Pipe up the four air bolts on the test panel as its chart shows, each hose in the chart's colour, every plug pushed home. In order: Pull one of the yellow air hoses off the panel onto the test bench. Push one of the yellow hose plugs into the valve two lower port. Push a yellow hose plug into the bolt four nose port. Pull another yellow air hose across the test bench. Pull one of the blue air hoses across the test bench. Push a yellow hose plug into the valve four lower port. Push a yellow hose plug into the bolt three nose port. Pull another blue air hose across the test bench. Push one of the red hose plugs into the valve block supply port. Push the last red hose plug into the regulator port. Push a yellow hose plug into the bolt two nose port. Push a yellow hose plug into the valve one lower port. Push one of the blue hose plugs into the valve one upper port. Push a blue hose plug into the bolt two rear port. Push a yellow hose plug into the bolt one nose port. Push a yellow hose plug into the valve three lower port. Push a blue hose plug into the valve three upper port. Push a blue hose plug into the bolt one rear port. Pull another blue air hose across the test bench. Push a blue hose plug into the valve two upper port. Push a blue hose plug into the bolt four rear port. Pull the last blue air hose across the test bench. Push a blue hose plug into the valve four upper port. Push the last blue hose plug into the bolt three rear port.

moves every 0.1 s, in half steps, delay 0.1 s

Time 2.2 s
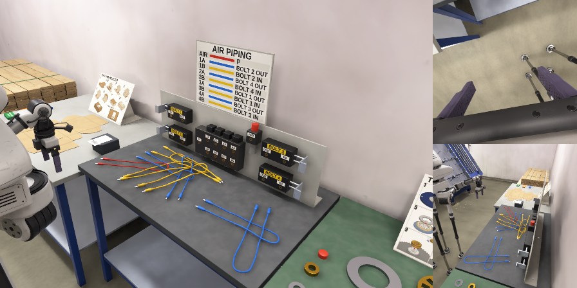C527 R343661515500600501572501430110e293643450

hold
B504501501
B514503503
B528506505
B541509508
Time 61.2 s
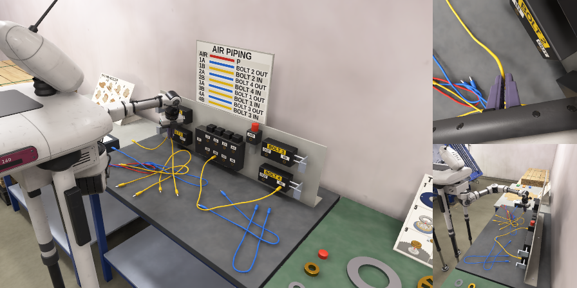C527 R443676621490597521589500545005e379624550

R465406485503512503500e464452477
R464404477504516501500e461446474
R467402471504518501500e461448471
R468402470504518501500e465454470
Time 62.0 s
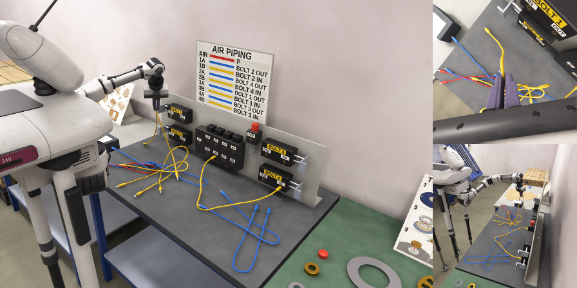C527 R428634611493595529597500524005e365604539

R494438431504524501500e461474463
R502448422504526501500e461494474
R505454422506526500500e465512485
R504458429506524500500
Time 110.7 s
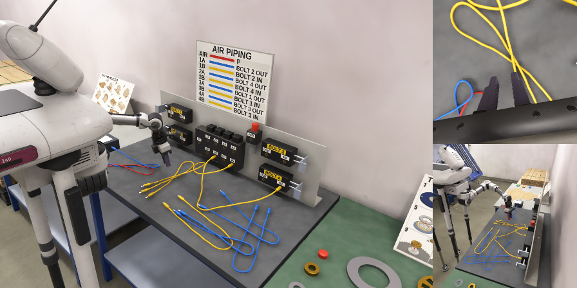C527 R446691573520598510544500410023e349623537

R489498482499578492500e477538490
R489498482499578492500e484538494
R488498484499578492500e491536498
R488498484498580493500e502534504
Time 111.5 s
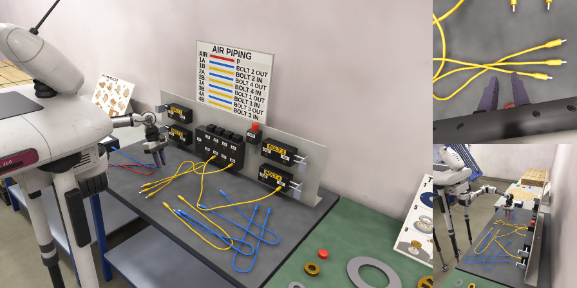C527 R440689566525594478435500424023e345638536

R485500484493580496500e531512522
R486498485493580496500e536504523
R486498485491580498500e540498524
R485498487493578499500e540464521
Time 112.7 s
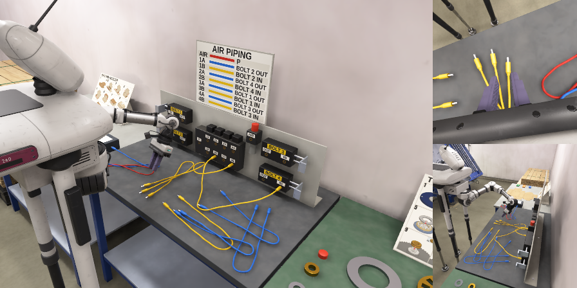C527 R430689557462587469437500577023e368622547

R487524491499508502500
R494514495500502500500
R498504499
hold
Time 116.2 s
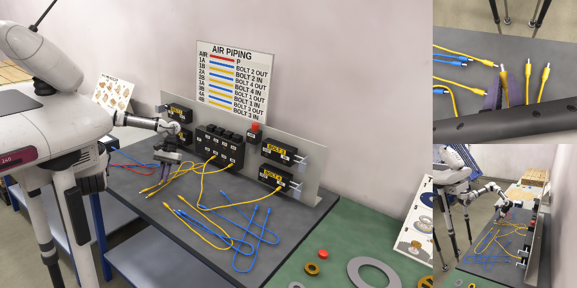C527 R448687531486587452404499527012e368623547

R577462448500440500500e510468495
R582464455500442500500e520472499
R588468460500442500500e522492506
R590470461501442498500
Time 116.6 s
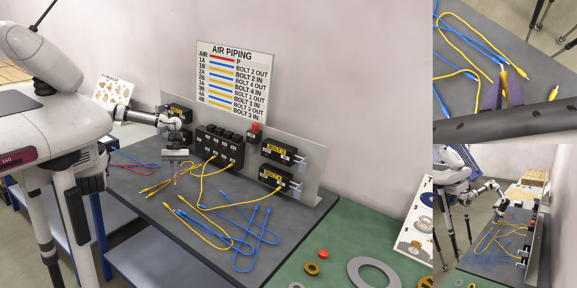C527 R464679520507587451401499483012e370616546

R591470463501442498500e536480505
R591468463501444498500e542482507
R591470463500444497500e547492510
R591470463500442497500e559496509
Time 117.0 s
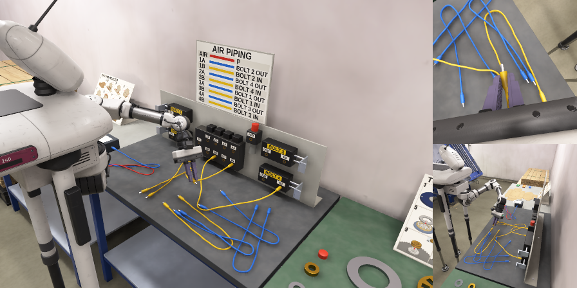C527 R484672512527587459417499444012e378613547

R590470464500442500500e569498510
R590470464500442500500e578494507
R592472474501440498500e588494503
R596476488501438498500e598496498
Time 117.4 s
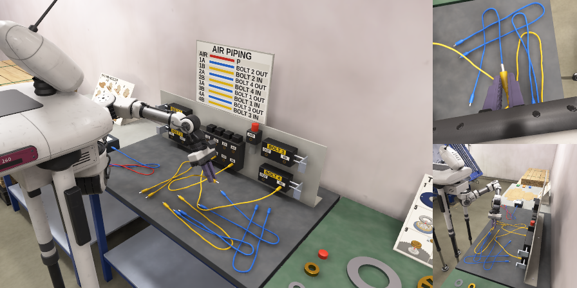C527 R503665504542587473448499415012e393611549

R603482513501432498500e602498493
R609486537503426500500e608506488
R611490552502424501500e612502478
R612492558501422498500e615502468
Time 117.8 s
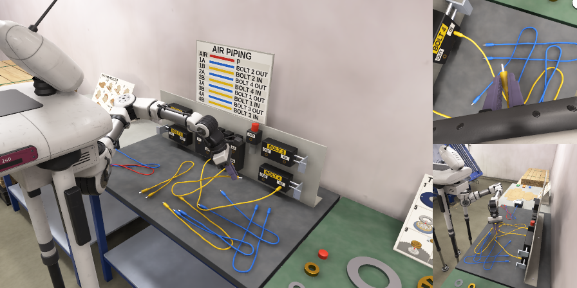C527 R525661505550587497495500400012e415612548

R606492555503420500500e619506458
R601492551503422500500e620500445
R594494550503430500500e608494437
R586496551503442500500e596498435
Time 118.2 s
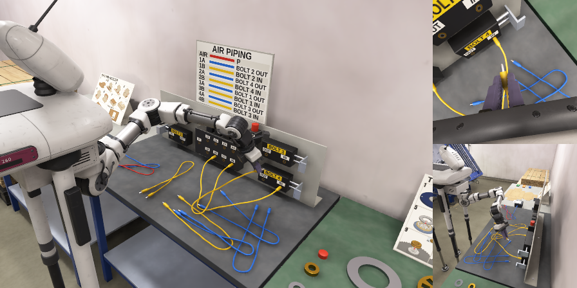C527 R548659516543587524551499414012e440612539

R570502551503460500500
R554506547503478500500
R532508536501490498500
R517506523
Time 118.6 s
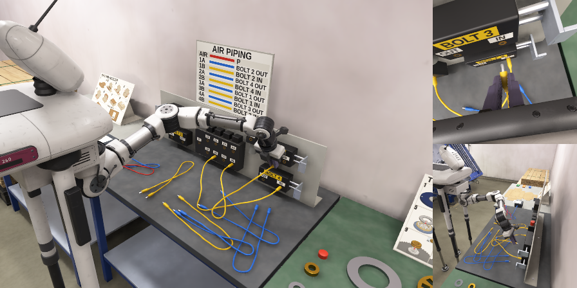C527 R564659526533587537575500434012e457614528

R505504512
R502502504
hold
hold
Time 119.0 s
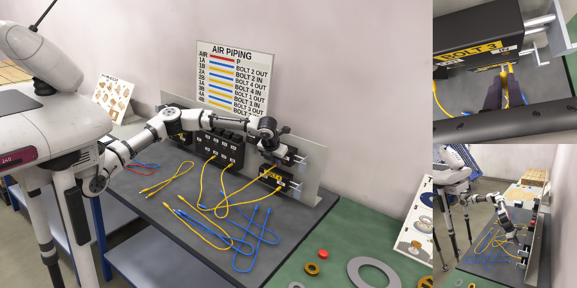C527 R566660529533587538576499435012e458615527

hold
hold
R507502501
R516502500
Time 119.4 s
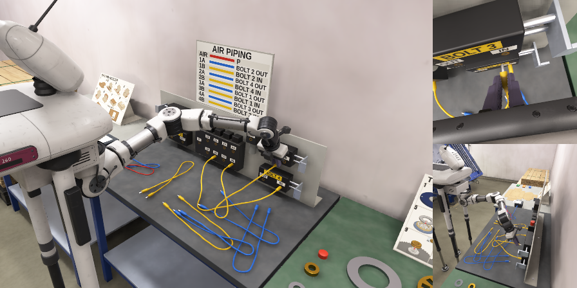C527 R566660529533587538576500435012e459616527

R520504504
R521502510
R517500514
R514500515
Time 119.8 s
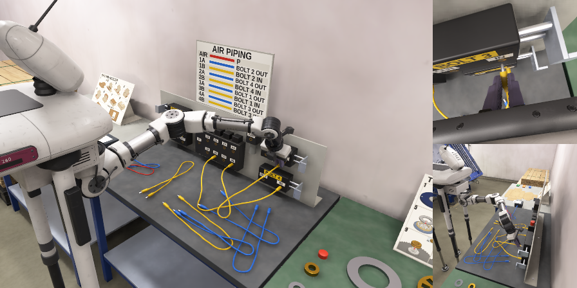C527 R570661530533587538576500435012e462617524

R511500512
R509500511
R508500509
hold
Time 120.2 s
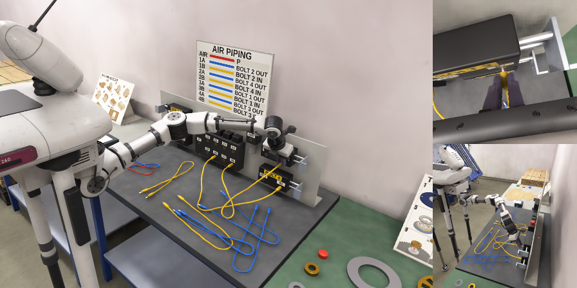C527 R572661532532587537576500435012e464618523

hold
hold
R508500509
R512500513e507496492
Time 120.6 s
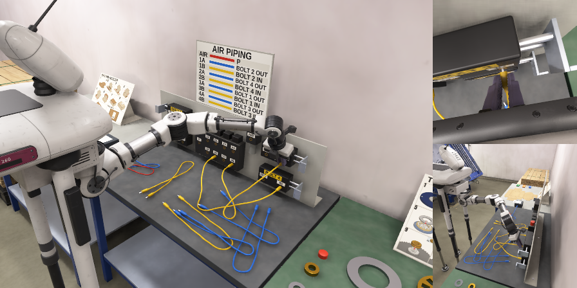C527 R572661533532587537576500435012e464618523

R514500517
R517500520
hold
hold
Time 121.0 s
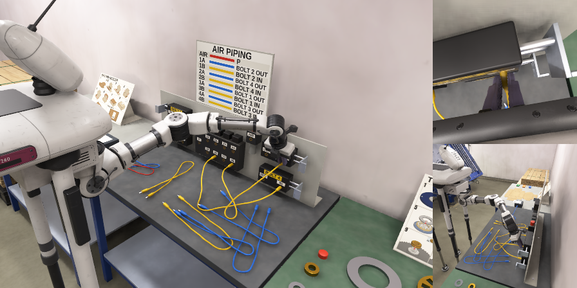C527 R573661534531588536576500435012e465618521

R508500509
R503500505
R502500501
R497500497
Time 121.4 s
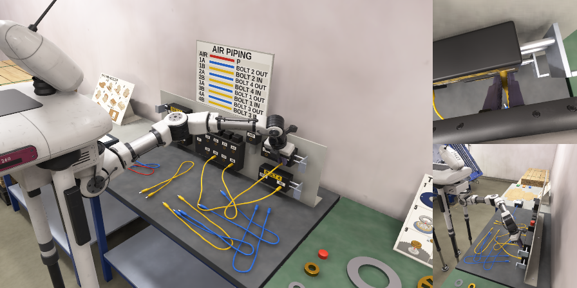C527 R573661534532587537576500435012e465618521

hold
hold
R497500497499500502512
hold
hold
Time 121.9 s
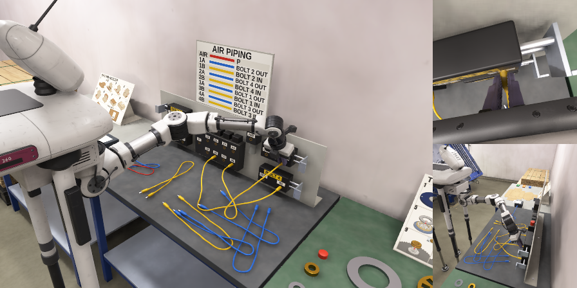C527 R573661534533587538576500435012e464618522

hold
hold
hold
hold
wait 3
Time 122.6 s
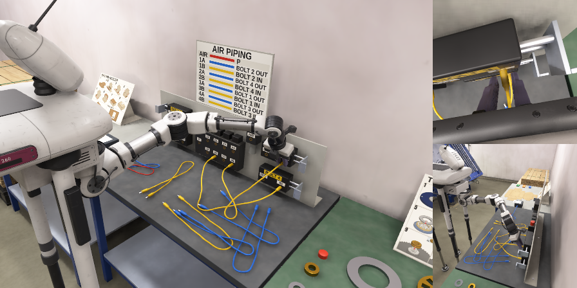C527 R573661533533587537576500435024e464618522

R500498500
R497490495
R492480491
R481466486
R465460483500498500500
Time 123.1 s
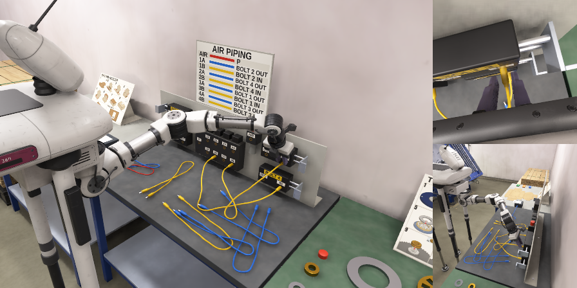C527 R571658532533587537576500435024e463617523

R437468484499498502500e454464531
R411486489497496503500e432470547
R391506500496496505500e419502565
R381520508493494505500
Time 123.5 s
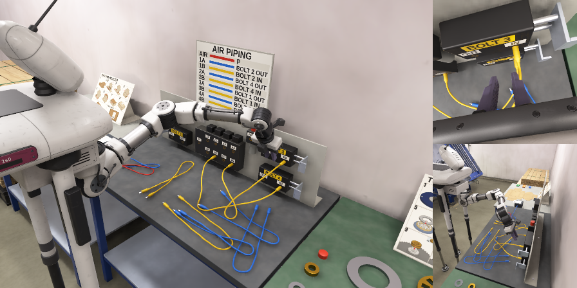C527 R553653529531588537577500436024e448611533

R380530522493494505500
R382534535495494506500e400508554
R389534554493494508500e400512545
R397534569492492506500e401516538
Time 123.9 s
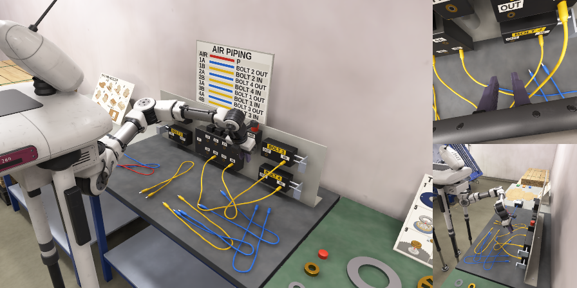C527 R528659537526590535580500440024e427613545

R402534579492492506500e400520532
R403532580492494506500e401522525
R402532579493494505500e402522518
R399530576493492505500e402524512
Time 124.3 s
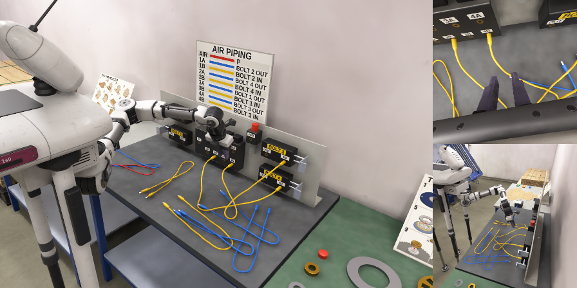C527 R509665552522592532582500443024e410617550

R395530568493492505500e403522505
R391530561493492505500e401520498
R389530557493494505500e399520491
R387530553493494505503e401520485
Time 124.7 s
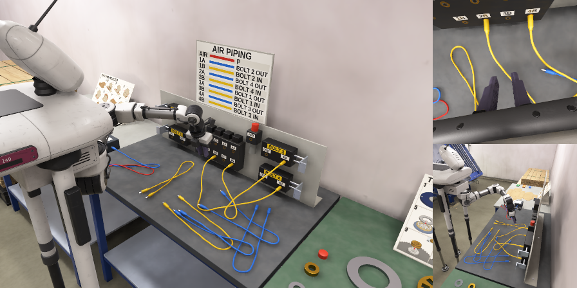C527 R486672566517594528586500448024e388622551

R386530552493492505500e404522480
R386528552493492505500e410522475
R386530552493494505500e414522470
R386530552493494505500e420520467
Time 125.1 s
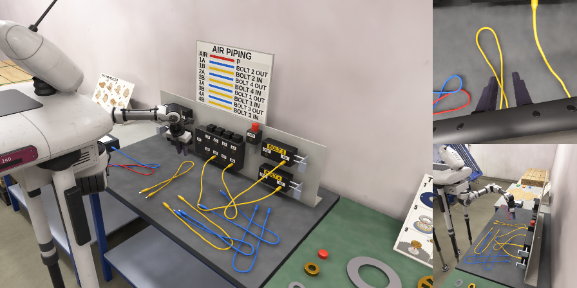C527 R461678578513596524588500452027e367627547

R387530550493494505500e427518465
R391532548493494505500e438522467
R412538543495494503500e456520475
R439546534
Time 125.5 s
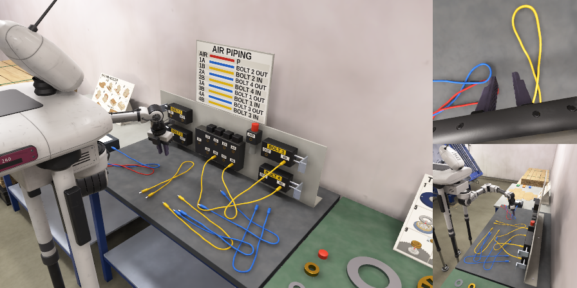C527 R437685589510598520590500456027e351631540

R467542522499498502500
R489532512
R499518504
hold
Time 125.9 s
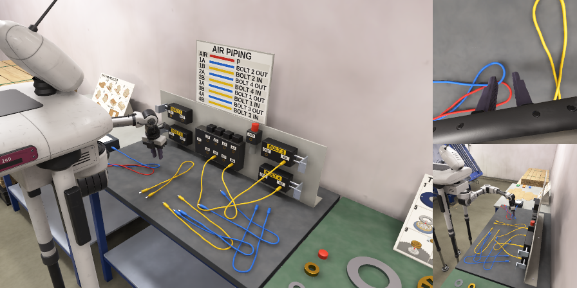C527 R431694593509598519590500457027e347636538

hold
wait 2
R500508500
R499518502
R497534503
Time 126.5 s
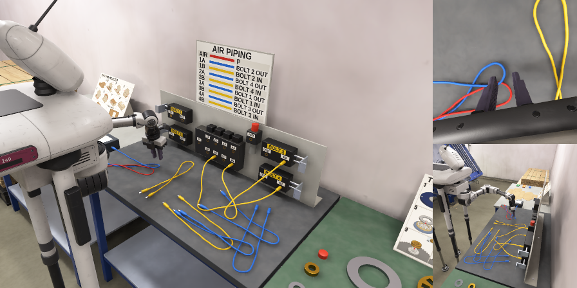C527 R431694593509598519591500457027e347637538

R497546503500498500500
R497548503e500518500
R499542504
R499534504
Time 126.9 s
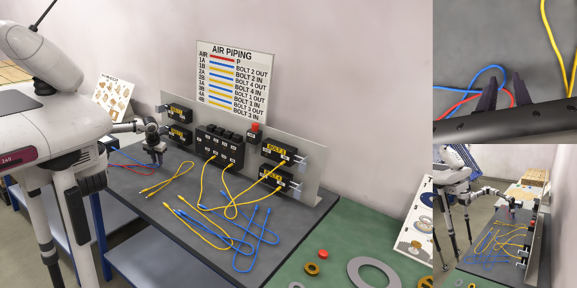C527 R431703594509598519591500458027e347641538

R502528504
R502518504
R502510501
R500506500
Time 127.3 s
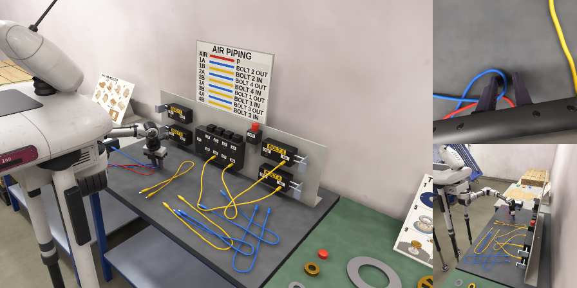C527 R431709595508598519591500458026e348644538

hold
R500506500500500500474
hold
hold
hold
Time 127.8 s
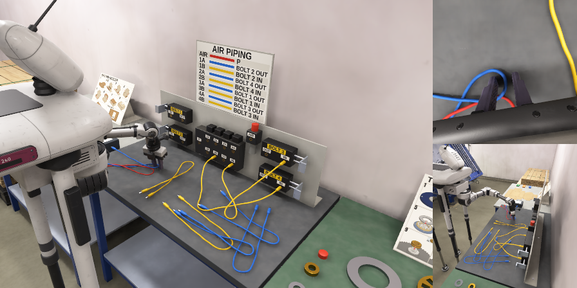C527 R431709595509598519591500458017e348644538

hold
hold
hold
hold
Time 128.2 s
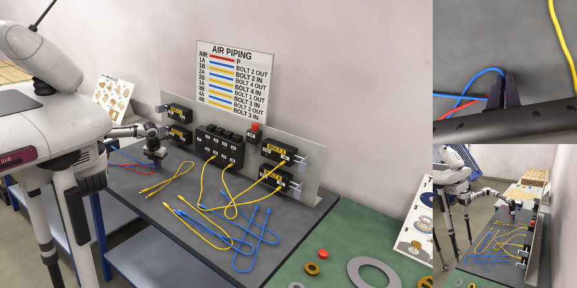C527 R431709594509598519591500458005e348644538

hold
R500496500
R502482501
R504458498
R505438497
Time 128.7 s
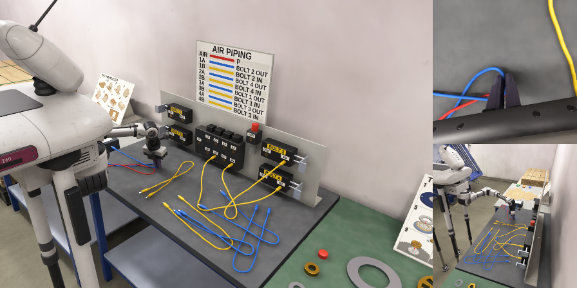C527 R431707595509598519591500458005e348644538

R505428497
R508422497e506454502
R507412495501504498500e500448497
R503402497504506498500e500448494
